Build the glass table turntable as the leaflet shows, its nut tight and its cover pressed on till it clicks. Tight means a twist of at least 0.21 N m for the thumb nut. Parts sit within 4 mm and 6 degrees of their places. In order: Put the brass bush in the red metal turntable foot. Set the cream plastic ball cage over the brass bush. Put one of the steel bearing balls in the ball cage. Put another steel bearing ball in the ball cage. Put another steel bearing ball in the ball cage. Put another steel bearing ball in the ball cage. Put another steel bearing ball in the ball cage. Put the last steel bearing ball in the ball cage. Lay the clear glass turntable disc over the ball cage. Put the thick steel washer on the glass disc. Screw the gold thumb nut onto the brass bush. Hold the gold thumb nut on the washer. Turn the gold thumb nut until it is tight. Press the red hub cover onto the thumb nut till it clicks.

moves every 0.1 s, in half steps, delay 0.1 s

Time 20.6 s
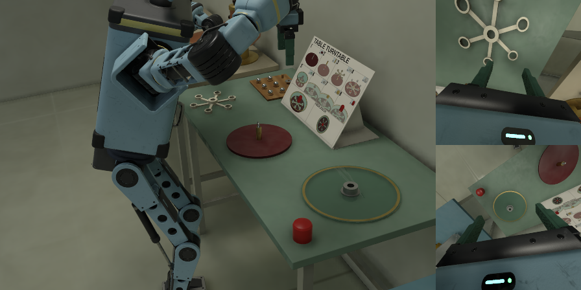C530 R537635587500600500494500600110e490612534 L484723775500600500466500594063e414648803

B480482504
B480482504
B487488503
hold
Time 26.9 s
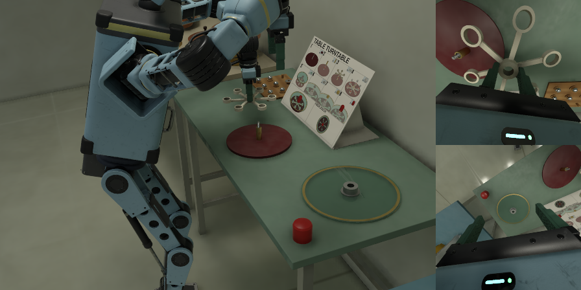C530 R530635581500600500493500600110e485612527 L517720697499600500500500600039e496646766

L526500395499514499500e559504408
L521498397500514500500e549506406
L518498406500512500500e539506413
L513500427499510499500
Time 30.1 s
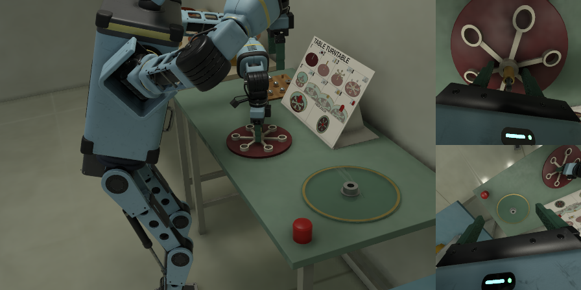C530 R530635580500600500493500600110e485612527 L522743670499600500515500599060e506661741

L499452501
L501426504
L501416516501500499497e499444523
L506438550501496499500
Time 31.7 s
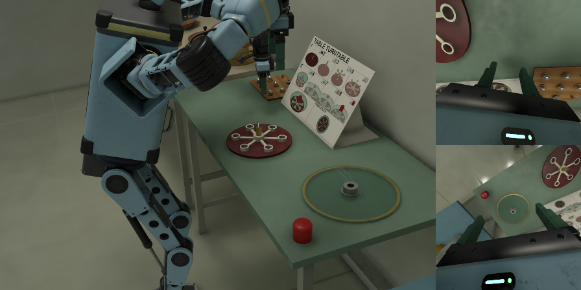C530 R530635580500600500493500600110e484612527 L531725735500600499495501600045e475647785

L523504600500492500500e473494518
L525518590500490500500
L522536575500490500497
L519538551
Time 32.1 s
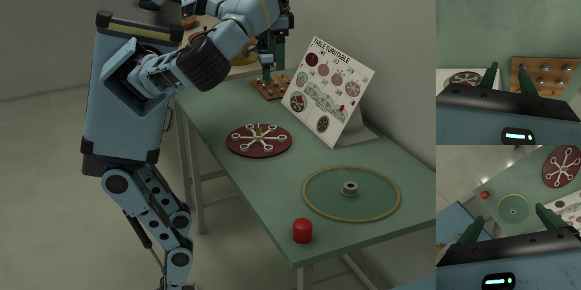C530 R530635580500600500493500600110e485613527 L537728755500600499488501599042e470647788

L512532530503496500500
L507520513
hold
L500502500
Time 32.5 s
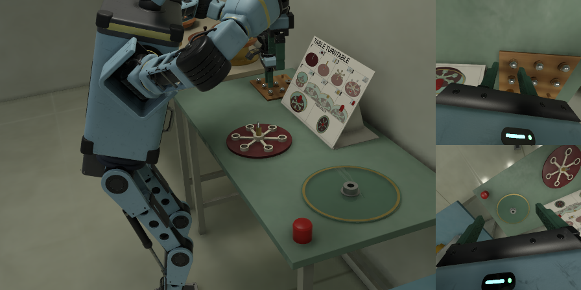C530 R530635580500600500493500600110e485613527 L539733761500600500486500599042e472649787

hold
hold
L502506514
L505510526497500500500
L504516521
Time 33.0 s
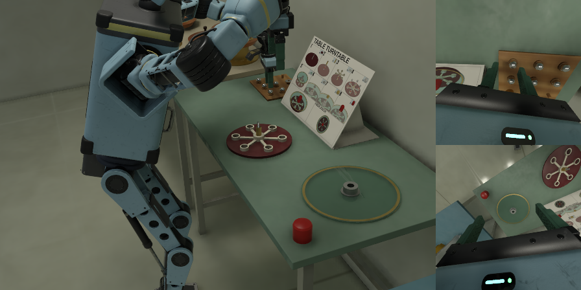C530 R530635580500600500493500600110e485613527 L539734763500600500486500599042e471650787

L501522510
L501526501
L500528500
L500530500
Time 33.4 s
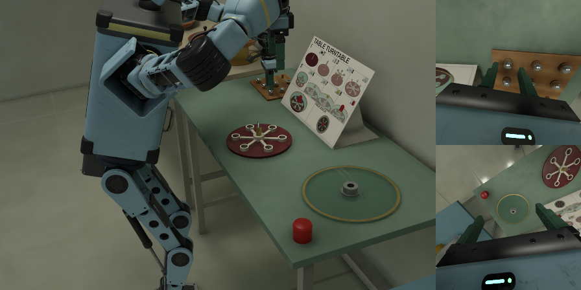C530 R530635580500600500493500600110e485613527 L540739765500600499486501599042e472652786

L500528500
L500516500
hold
hold
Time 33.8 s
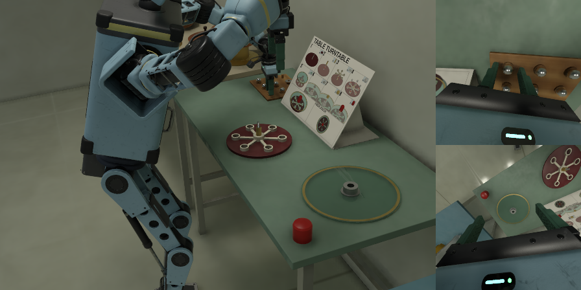C530 R530635580500600500493500600110e485613527 L540744766500600499486501599042e473654786

L500500500500500500460
L500502500500500500460
L500502500500500500464
L500500500
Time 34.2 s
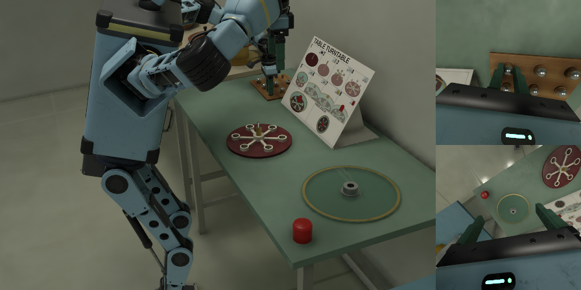C530 R530635580500600500493500600110e485613527 L540744766500600499486501599020e473654786

hold
hold
L500478500
L500452500
L501424501
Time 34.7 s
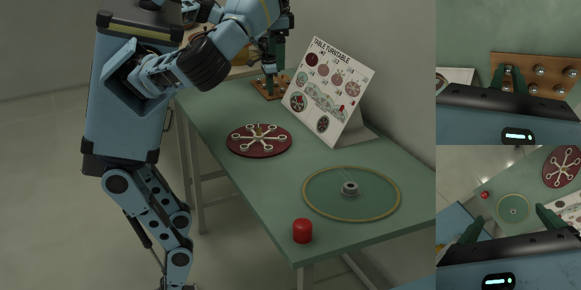C530 R530635580500600500493500600110e485613527 L540739766501600499486501599020e472652787

L497410497e484460512
L486418477
L474442453501500501500
L468470426
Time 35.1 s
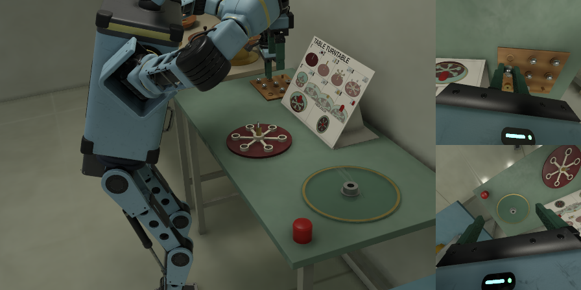C530 R530635580500600500493500600110e485612527 L537722760500600499486501599020e468645789

L465490409
L467500399
L470500399e530496482
L471500397e539496477
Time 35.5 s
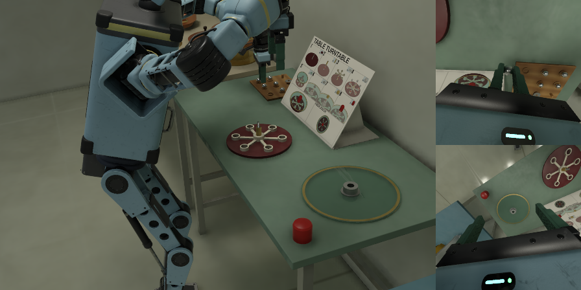C530 R530635580500600500493500600110e485612527 L529721739500600500486500599020e472645787

L470498396e543498473
L470500396e547504466
L474498398e552502459
L473500396e556504452
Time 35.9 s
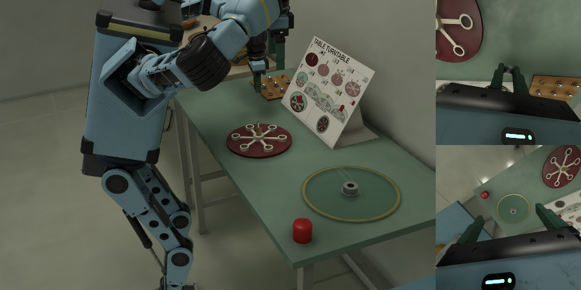C530 R530635580500600500493500600110e484612527 L523721716500600500486500599020e482645779

L474502398e559506446
L476498396e558506439
L474498398e557508432
L474498398e555508425
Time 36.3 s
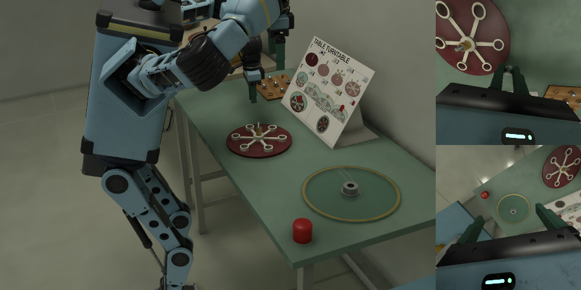C530 R530635580500600500493500600110e484612527 L517721694500600500486500599020e495646766

L474502398e553510419
L476498396e547508413
L477498398e542508410
L477500400e536510410
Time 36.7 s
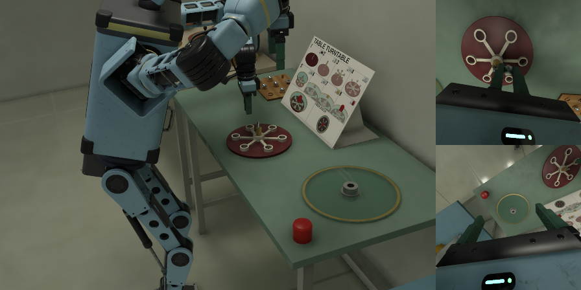C530 R530635580500600500493500600110e484612527 L512721671500600500486500599020e506648746

L477500409e529510414
L483498430
L490500454
L495500477
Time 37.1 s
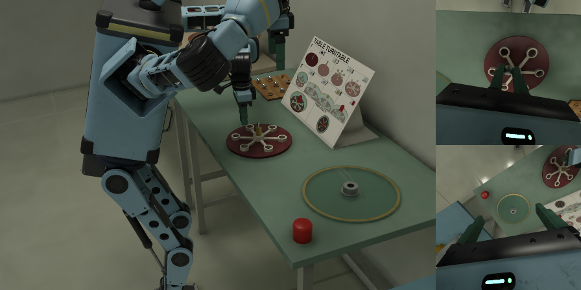C530 R530635580500600500493500600110e485612527 L508721655500600500486500599020e511650731

L499500493
hold
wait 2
L499500499
hold
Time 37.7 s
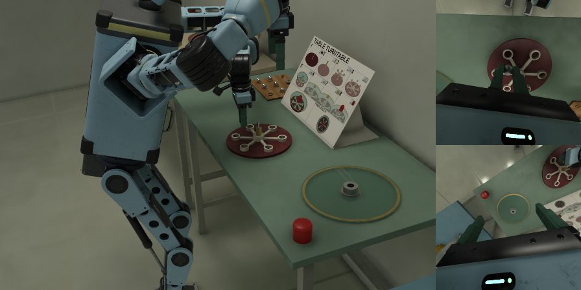C530 R530635580500600500493500600110e485612527 L508721654500600499486501599020e511650730

hold
hold
L500518500
L499540499
L499556499500500503500
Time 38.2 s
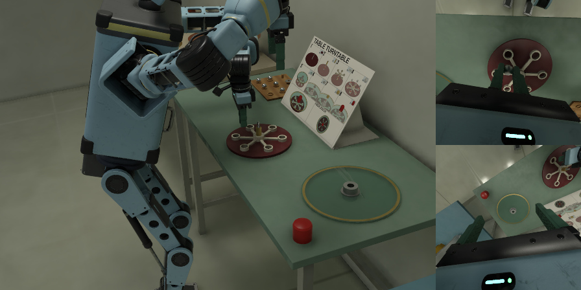C530 R530635580500600500493500600110e485612527 L507723654500600500486500599020e511653729

L500560497
L499556499
L497546497
L499532499
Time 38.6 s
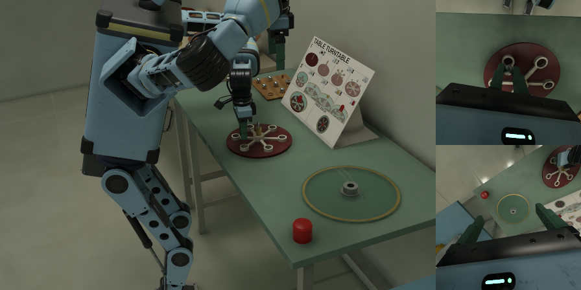C530 R530635580500600500493500600110e485612527 L507736653499600500486500599020e510660728

L499520499
L500518500
L500520500500500500520
L500514500
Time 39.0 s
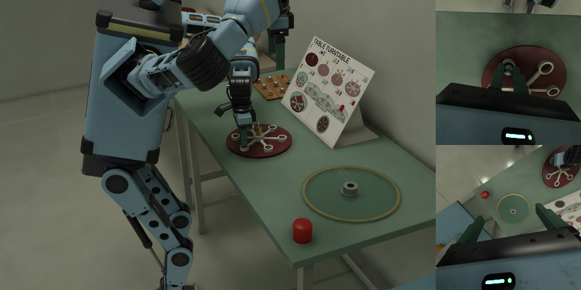C530 R530635580500600500493500600110e485612527 L507741653499600500486500599020e509663727

hold
hold
hold
hold
L500476500
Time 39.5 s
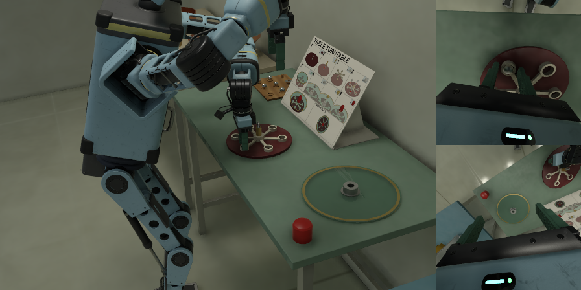C530 R530635580500600500493500600110e485612527 L507742653499600500486500599040e509663727

L500450500
L500424503
L501412510501498499500
L509436544501486499500
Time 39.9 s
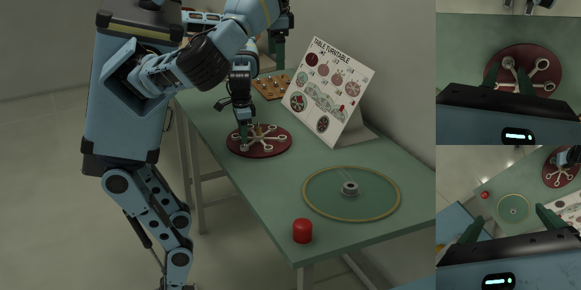C530 R530635580500600500493500600110e485612527 L507730654500600499486500599040e510654730

L518472580500472500500
L522492601499466501500e471484597
L523498605500466500500
L523500605500464500500
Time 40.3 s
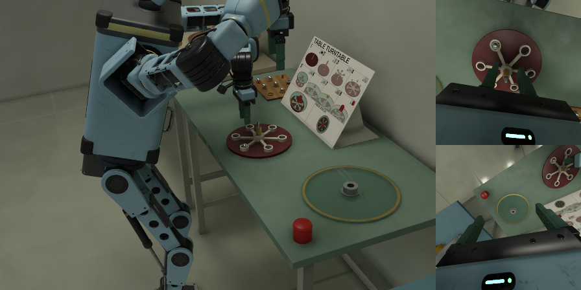C530 R530635581500600500493500600110e484612527 L511723671500600499466501594040e505650749

L524502604500464500500
L527502604500466500500
L527500607501466501500
L526500605501464501500e443488568
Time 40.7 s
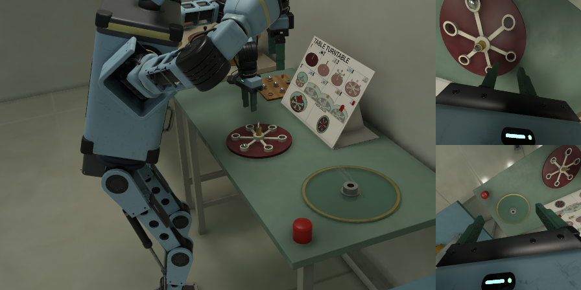C530 R530635580500600500493500600110e484612527 L517723694500600499442501582040e493649769

L529500603500464500500e445488558
L530500601500466500500
L530500604500466500500
L533500604500464500500
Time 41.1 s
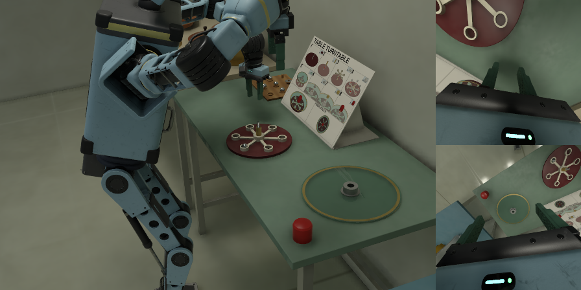C530 R530635580500600500493500600110e484612527 L523723717500600499423501563040e480647781

L533502604500464500500
L536500601501468499500
L539500601503470500500
L540500600501476501500e483492511
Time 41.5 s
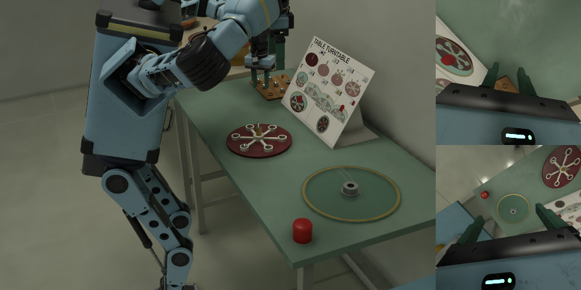C530 R530635580500600500493500600110e484612527 L531723740501600499409501541040e471648787

L543500597500486500503
L552498595
L556504590500498500500
L559524568
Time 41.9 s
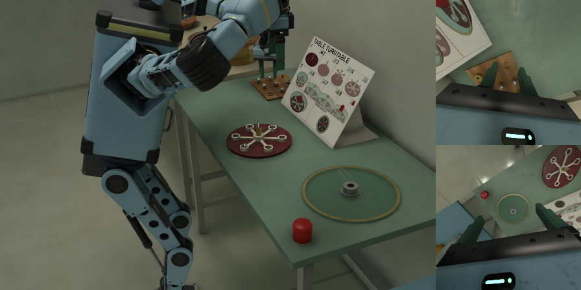C530 R530635580500600500493500600110e484612527 L541723762500600499405500532043e472647787

L560542542
L545544521
L528536506
L514522500
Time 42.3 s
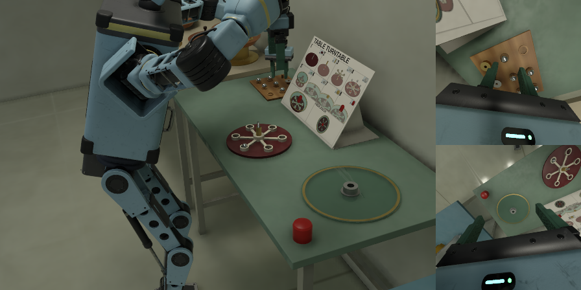C530 R530635580500600500493500600110e485612527 L552731770500600499405500532043e480652781

hold
L501502499
hold
L500502500
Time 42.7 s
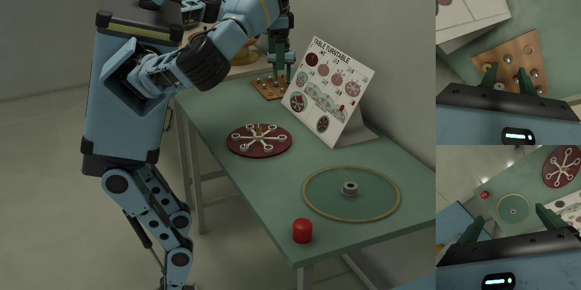C530 R530635580500600500493500600110e484612527 L553733770500600499405500532043e480653780

hold
hold
hold
L500512497
L500526494
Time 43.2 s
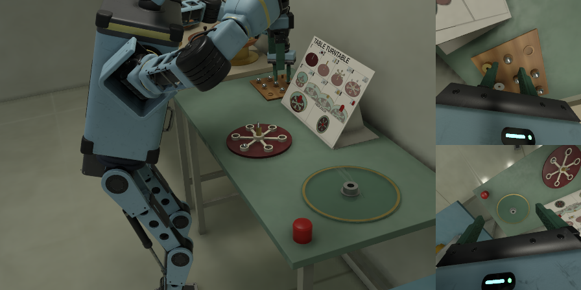C530 R530635580500600500493500600110e484612527 L553734770500600499405500532043e481653780

L499526496
L500518497
L501516499
L500518500
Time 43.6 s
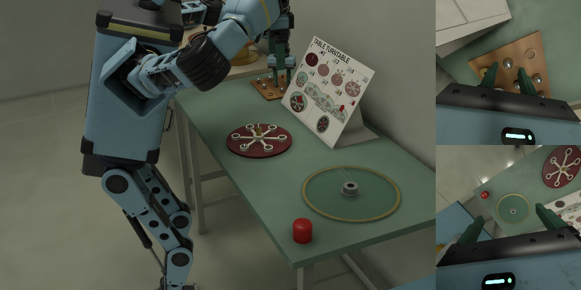C530 R530635580500600500493500600110e485612527 L553739769500600500405500532043e481656779

L500524500
L500526500
L500518500
hold
